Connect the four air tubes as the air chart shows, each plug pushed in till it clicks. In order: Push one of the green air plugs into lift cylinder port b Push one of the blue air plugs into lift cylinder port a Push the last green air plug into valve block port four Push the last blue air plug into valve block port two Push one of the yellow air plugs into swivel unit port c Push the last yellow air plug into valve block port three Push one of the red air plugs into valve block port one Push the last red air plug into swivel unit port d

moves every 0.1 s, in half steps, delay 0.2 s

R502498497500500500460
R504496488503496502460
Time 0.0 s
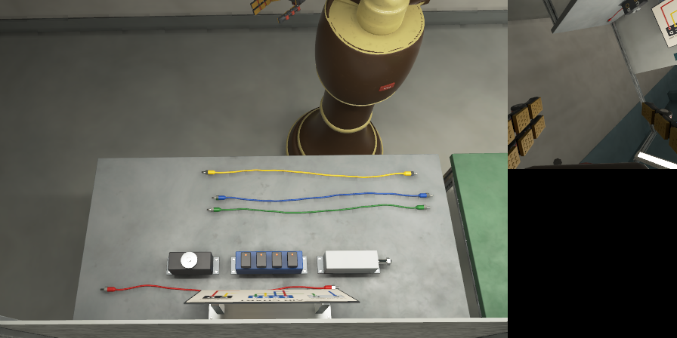C565 R504795531426507433561464429132e560686573

R505492474506488505460
R504490454511478508500
R508488436516470512500
R513490422520462517460
R519490414522456521460
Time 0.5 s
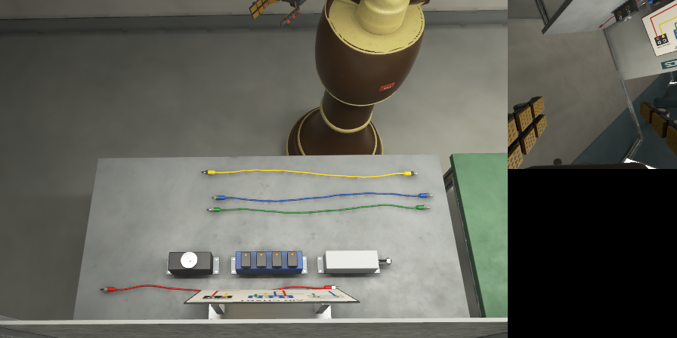C565 R504793522436509424572473436122e559683568

R525492412522452524460
R530492413521452525460
R533494418519454524460
R537494420517456525464
R541496424514456525500
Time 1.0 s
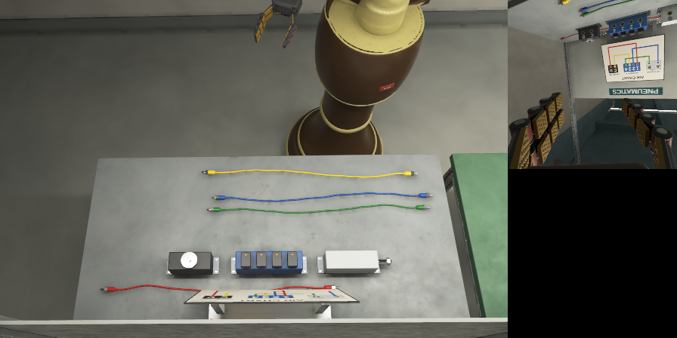C565 R509792501466515407594498466081e556681558

R545498426513454527500
R544498430513452530500
R546498434512450534500
R548500438511450533500
R550500440509450532500
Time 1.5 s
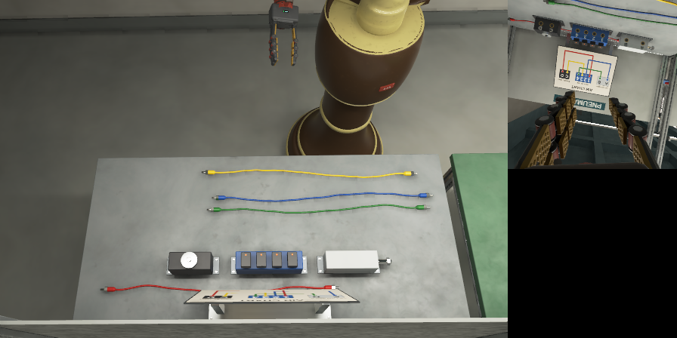C565 R519792481502524403597524508049e555678545

R550502442505452531500
R549502447502452531500
R551504451502454531500
R549502454502454531500
R549502457500452530500
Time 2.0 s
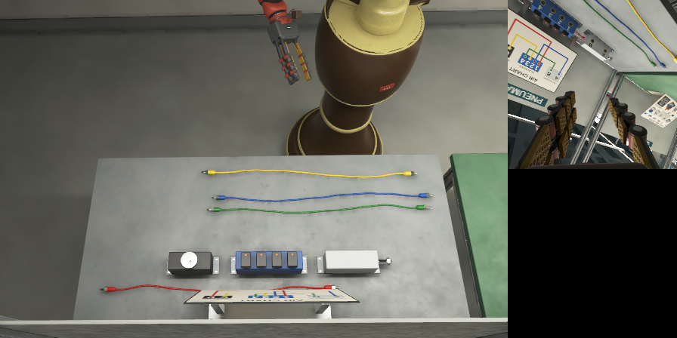C565 R532793465536535413572548549049e556677532

R548504458497450530500
R548504458495450531500
R547504460493452530500
R545504463493452530500
R545504466491450528500
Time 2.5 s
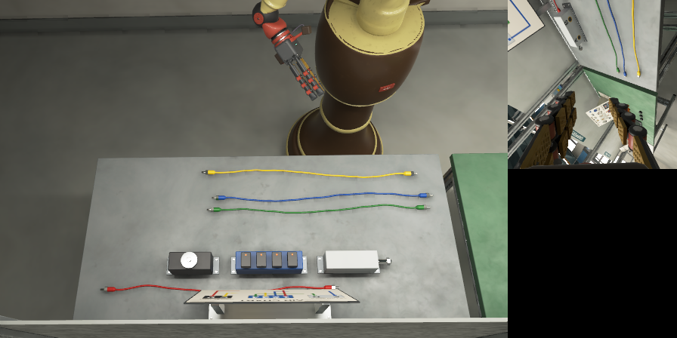C565 R544795452559548435528564572049e559675520

R543504465490450527500
R543504465490450527500
R543504465487450528500
R543502465485450527500
R543502465487450525500
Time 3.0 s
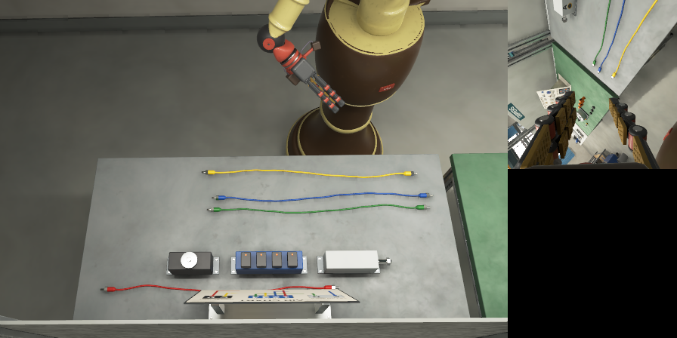C565 R556797442569561461476570567049e564675509

R542502464485450524500
R543502462483450523500
R543502462485450521500
R546502462485450521500
R547500460482448521500
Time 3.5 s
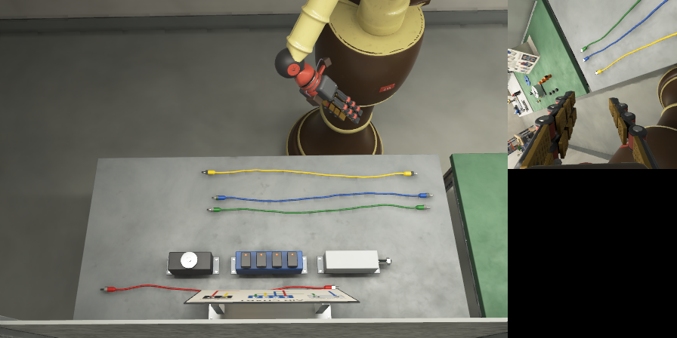C565 R568798431566573485435567536049e571675500

R548498458480448520500
R548498458481450519500
R551500458483452517500
R554498458481452516500
R558496456481450516500
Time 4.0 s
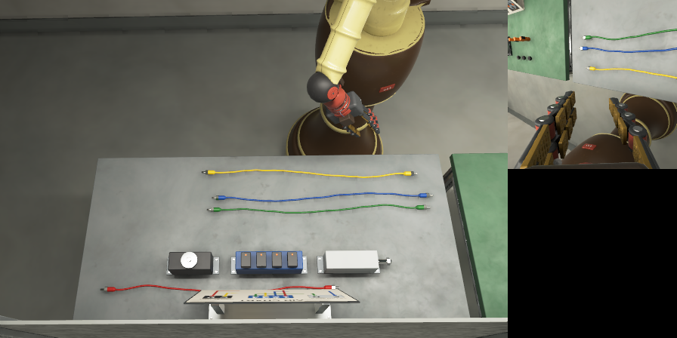C565 R582799417553585503416553485049e582675490

R560496455481450516500
R563496455479450515500
R566494457480448513500
R568492458480448513500
R571494458479450512500
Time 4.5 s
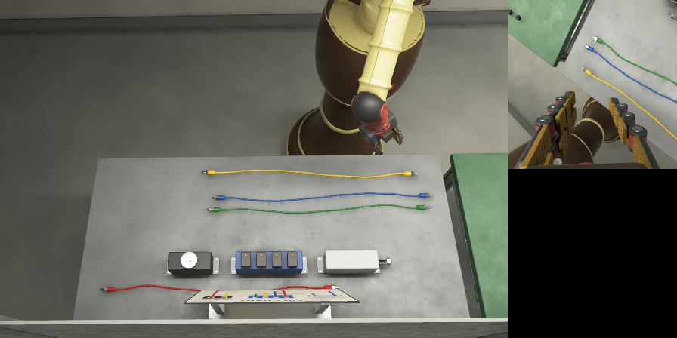C565 R599799405537592510429535439049e593676483

R575494459479450512500
R580494459479450512500
R585492463480452510500
R588494465480452510500
R583494469481456509500
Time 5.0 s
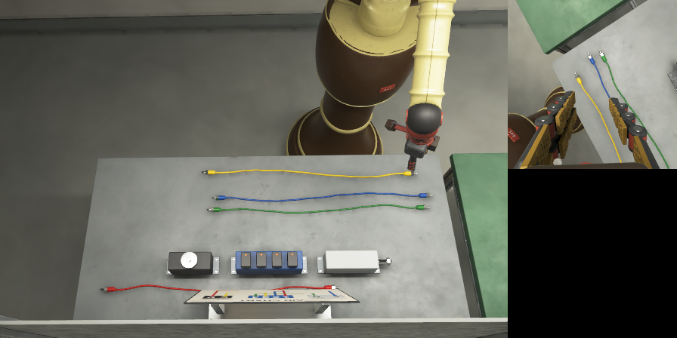C565 R620798393522597507462515408049e605677480

R573496475485462507500
R556500482489472504500
R538504489490480503500
R519502494494488501500
R507498500
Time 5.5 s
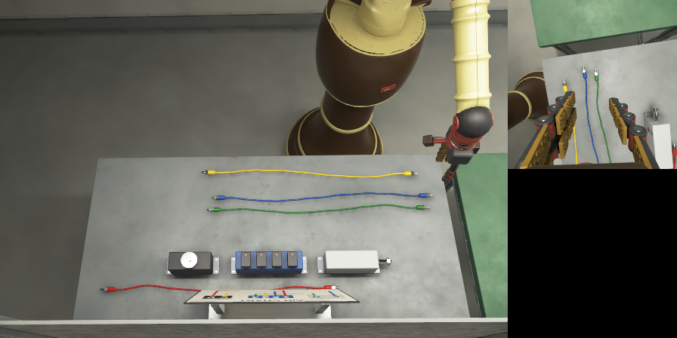C565 R637799386514599501491502400049e613679478

R499498502498500499500
hold
hold
R498498503
R498506503e500520493
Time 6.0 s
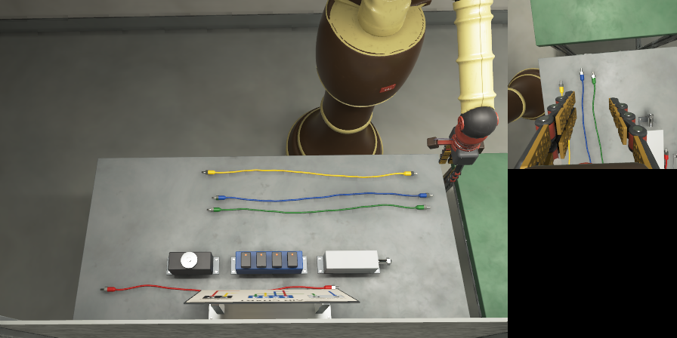C565 R639799386514599499495500400049e614679478

R500516503e503528492
R499524504e502536491
R499528502e502540491
R498540503e502552491
R499548502e502558491
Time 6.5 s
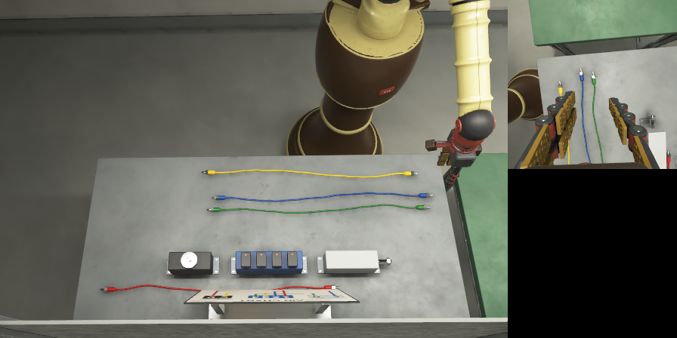C565 R639804386514599499495500400049e614683478

R499554502e503560490
R499554502e502556487
R499546502e503550490
R499540502e502548491
R499540504e502548491
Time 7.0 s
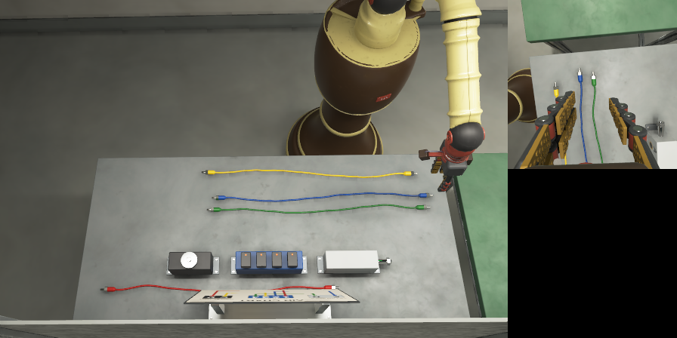C565 R639818386514599499495500400049e614696477

R499536504e502546491
R499534502e502544491
R499534502e502544491
R499536502e502546491
R499536502e502546491
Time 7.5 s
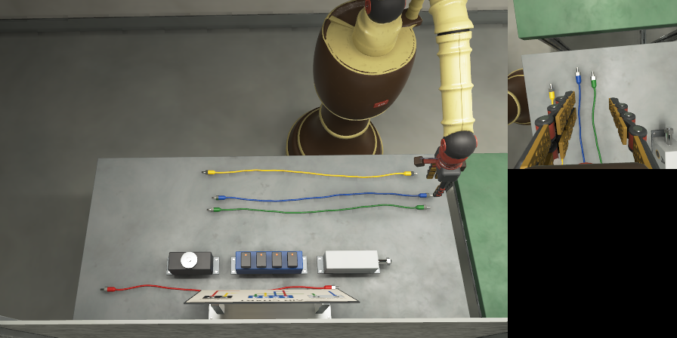C565 R639829386514599499495500400049e614707477

R498536503e502544491
R498534503e502542491
R499532502e503542492
R500534503e502544491
R500536503e502544491
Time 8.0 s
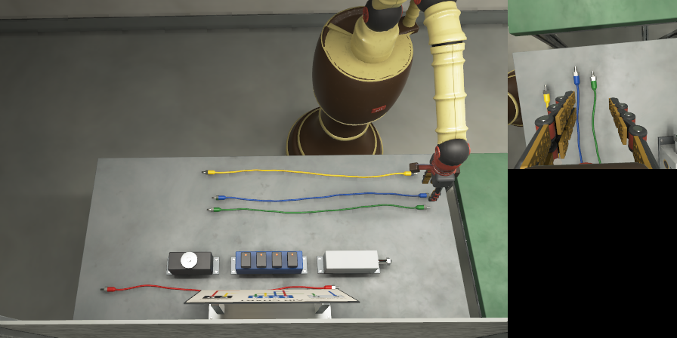C565 R639839386514599499495500400049e614717477

R499534502e502544491
R499532502e502542491
R499532502e502540491
R499530502e502540491
R499532502e502540491
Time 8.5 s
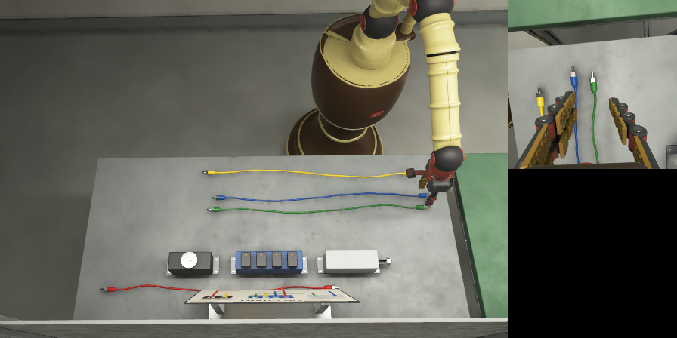C565 R639850386514599499495500400049e614729477

R498530503e500540493
R499532502e502540494
R500532503e502542491
R500532503e502540491
R499530502e502538491
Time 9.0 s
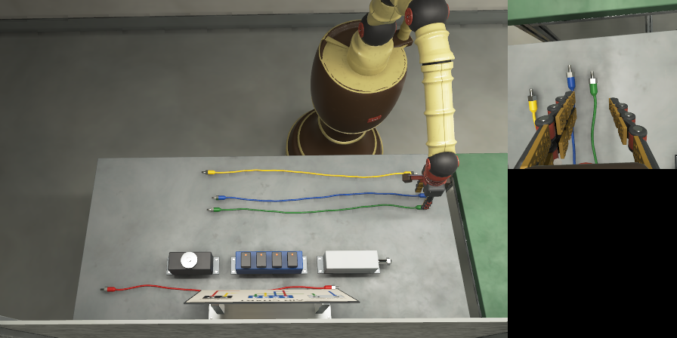C565 R639858386514599499495500400049e614737477

R499528502e502538491
R499524502e502536494
R499516502e500532497
hold
hold
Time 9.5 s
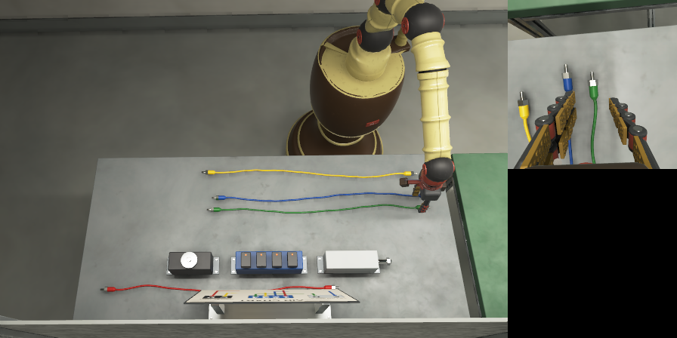C565 R639867386514599499495500400049e614747478

R499496502
hold
hold
R504510501500498500481
R510522500500496500500
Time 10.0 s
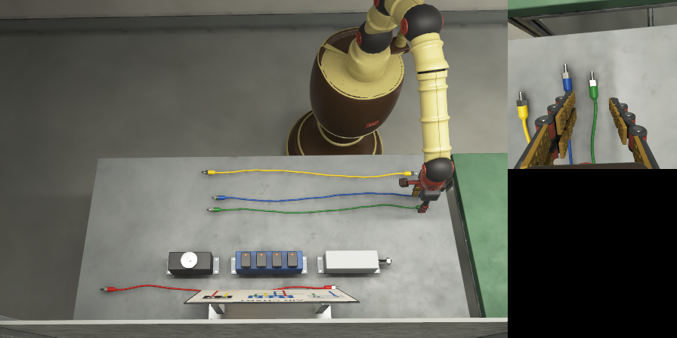C565 R639867386514599499495500400049e614747478

R513532500500494500500
R511532498498494499500
R506528499
R502520501
R500512503
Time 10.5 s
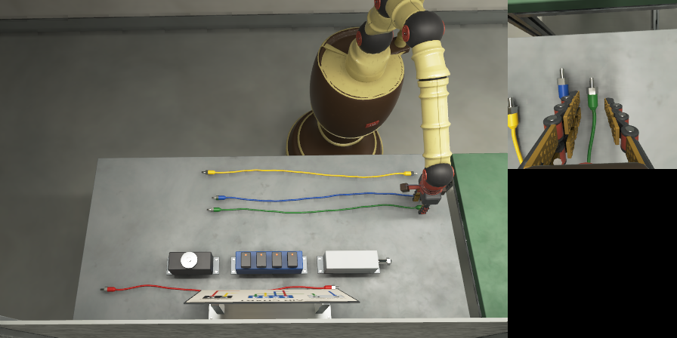C565 R641874385514599500499500400032e616750475

R500508503
R499504502
hold
R499500502500500500469
hold
hold
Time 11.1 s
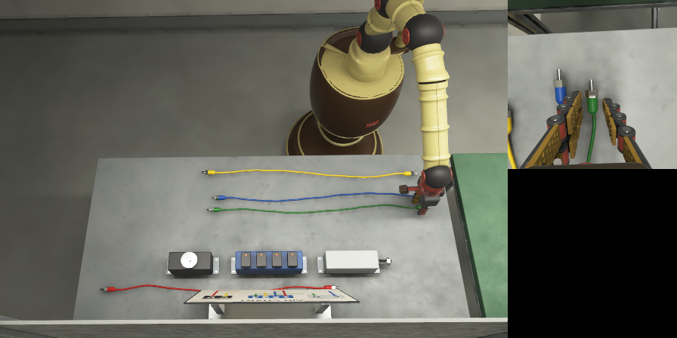C565 R642877385514599500499500400030e616752473

hold
hold
hold
hold
hold
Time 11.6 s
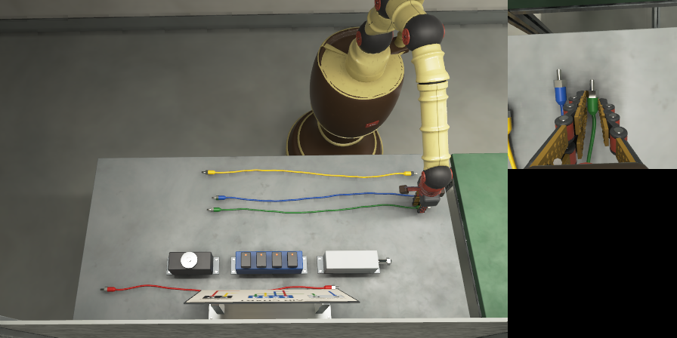C565 R642877385514599500499500400016e616752473

hold
hold
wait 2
R492478501
R482460497496504499500
R463450490484516501500
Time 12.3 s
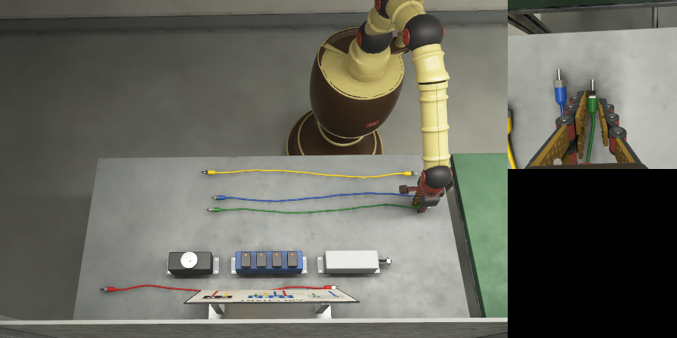C565 R641877385514599500499500400015e616752474

R445454487473528503500
R433462483464534501500
R429472482457536501500
R427482481458538499500
R426484483461542496500
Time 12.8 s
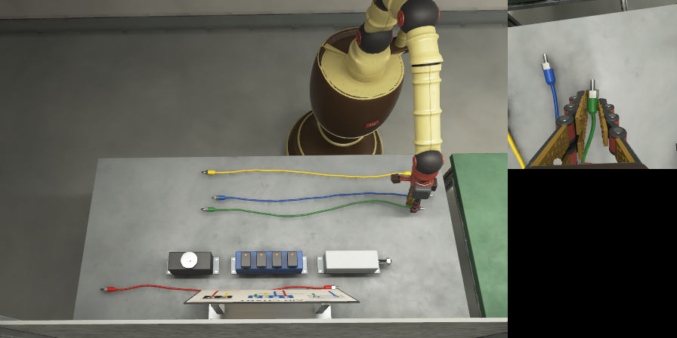C565 R631867382512597480481483403015e611744485

R421486482466544492500
R416488483474548488500
R409492482483550485500
R404494482491550481500
R404498482500552480500
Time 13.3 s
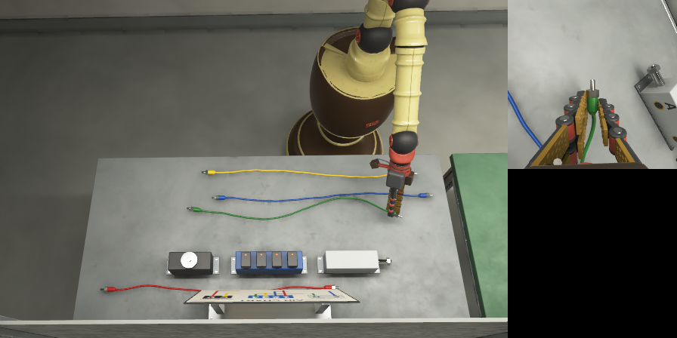C565 R608863377501584446442457431015e605742497

R404498482505552479500
R409502482515548479500
R414504481524546478500
R420506481533542479500
R425510480536538482500
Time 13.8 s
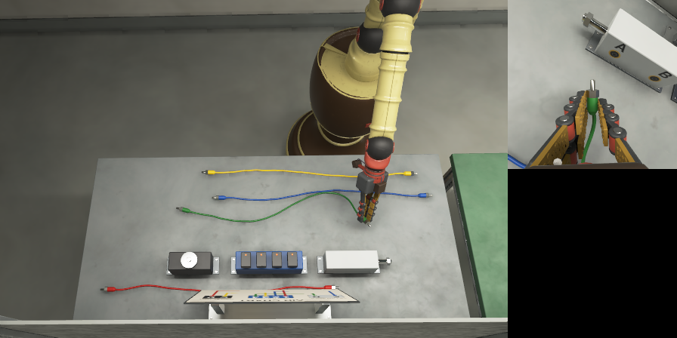C565 R585864372495586450413472460015e599743491

R433512476535532483500
R443514473530528487500
R454512471523524492500
R470510470515518496500
R483506475507510498500
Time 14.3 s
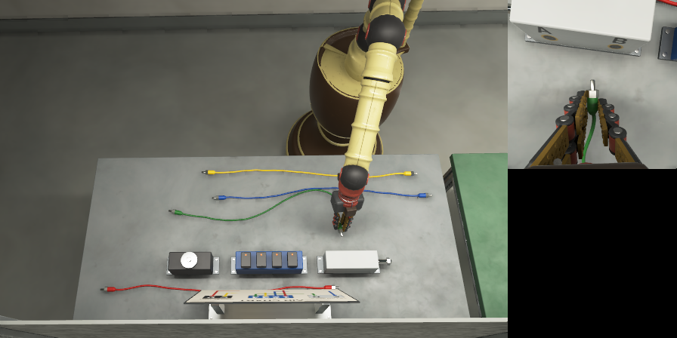C565 R566868365500598480401497487015e589752471

R494502481
hold
hold
hold
hold
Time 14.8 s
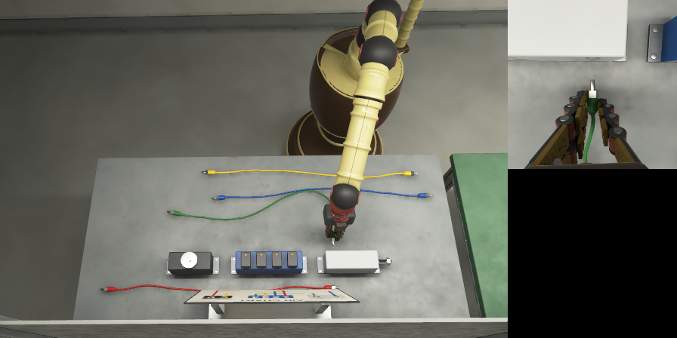C565 R561870359501599488400500496015e585759461

hold
R500494503
R502492504
hold
hold
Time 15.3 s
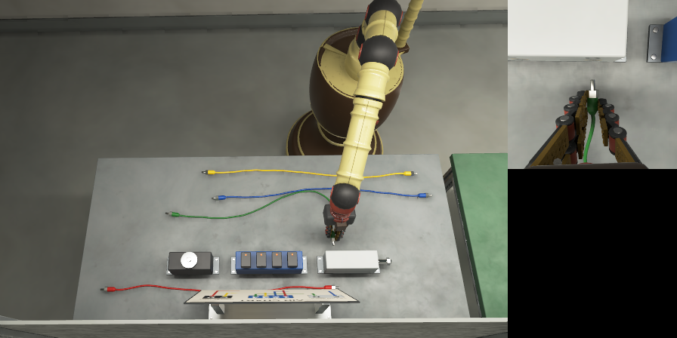C565 R561870359501599487400500496015e585759462

hold
hold
hold
hold
hold
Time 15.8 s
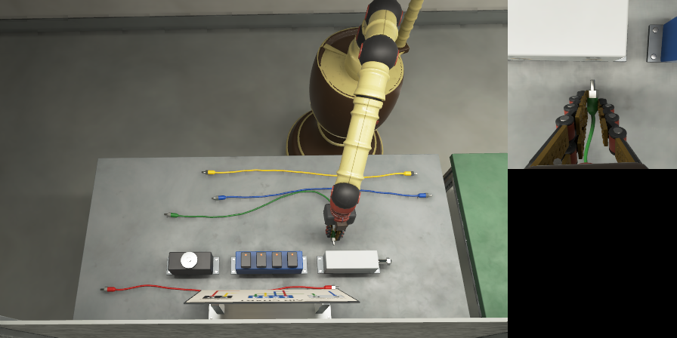C565 R562870359501599487400500496015e585759462

hold
hold
hold
hold
hold
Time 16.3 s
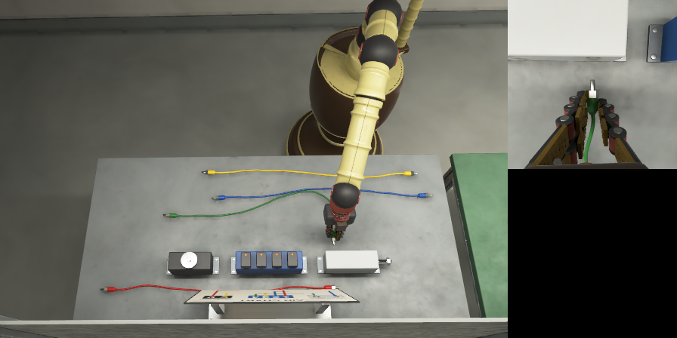C565 R562870359501599487400500496015e585759462

hold
hold
hold
hold
hold
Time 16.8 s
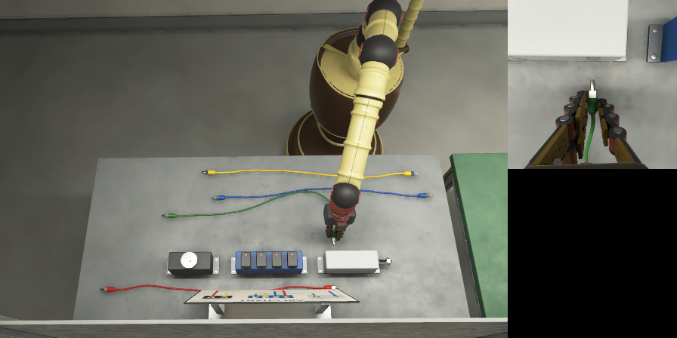C565 R562870359501599487400500496015e585759462

hold
hold
hold
hold
R502496501
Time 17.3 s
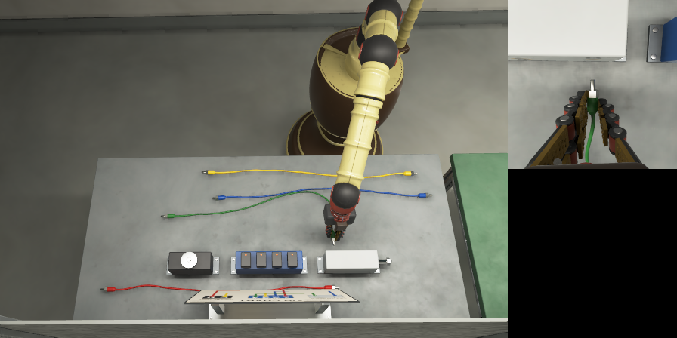C565 R562870359501599487400500496015e585759462

R500496497
R500496493
R500494490
R500494490
R500494493
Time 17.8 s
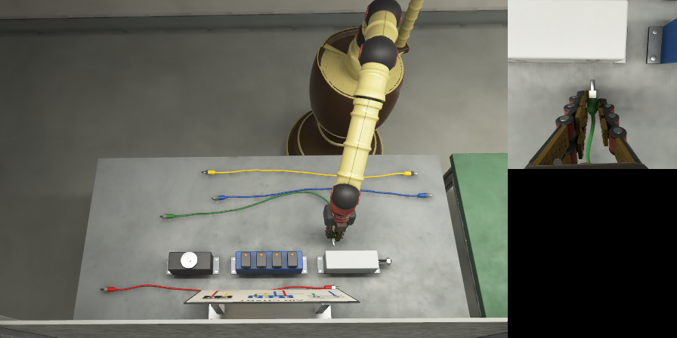C565 R561870358501599488400500495015e585760461

R500496493
R500494490
R500494490
R502496491
R500496493
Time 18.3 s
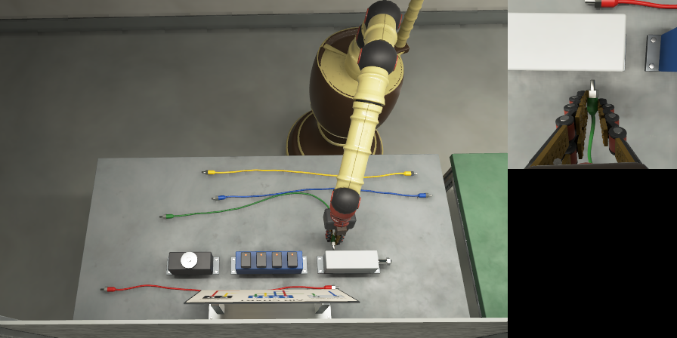C565 R561869354501599488400500495015e585762458

R500496493
R502494491
R502496491
R500496490
R498496489
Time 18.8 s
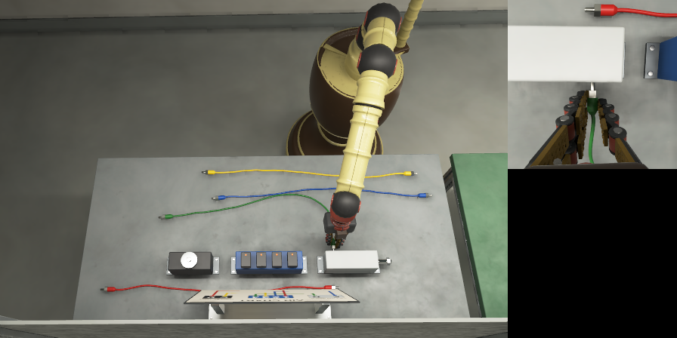C565 R561869352501599487400500495015e585763457

R500496487
R500496487
R500496487
R499496484
R499496482
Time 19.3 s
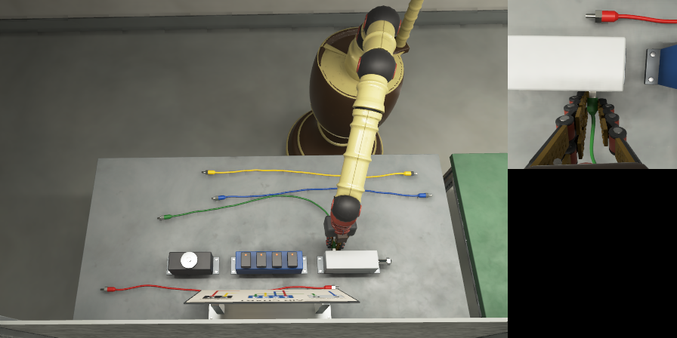C565 R561869349501599488400501495015e584766454

R499496484
R498496489
R499496492
R500496497
R499496502
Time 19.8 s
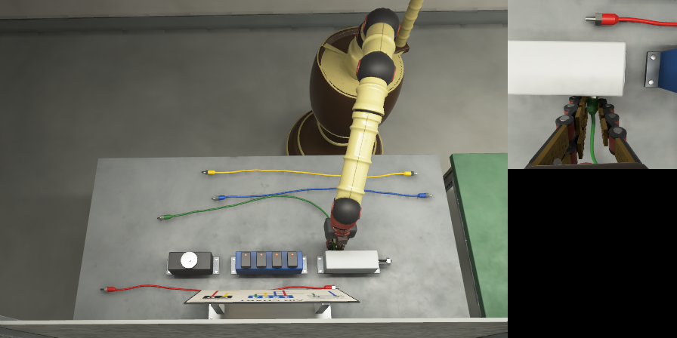C565 R561869348501599489400501495015e584767452

R500496507
R498496509
hold
hold
R499494504500500500514
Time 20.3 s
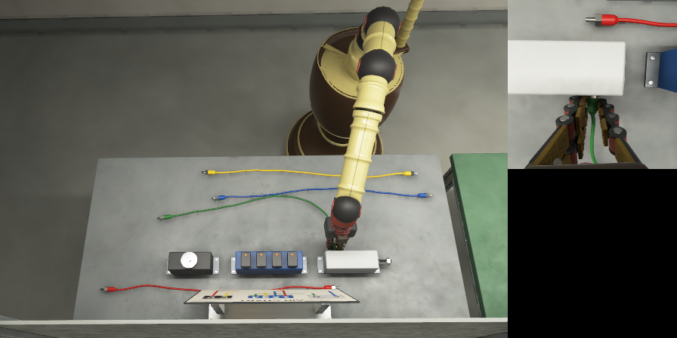C565 R561869348501599487400500495015e584765454

R499494502
hold
hold
hold
hold
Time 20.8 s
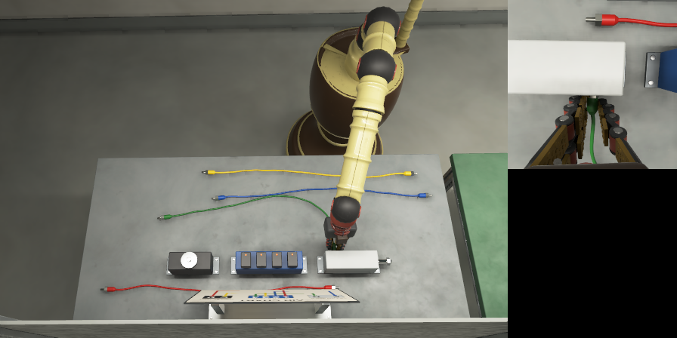C565 R561869348501599487400501495018e584766454

hold
hold
hold
R506478512500500500506
R512458524499498502500
R532446541493492502500
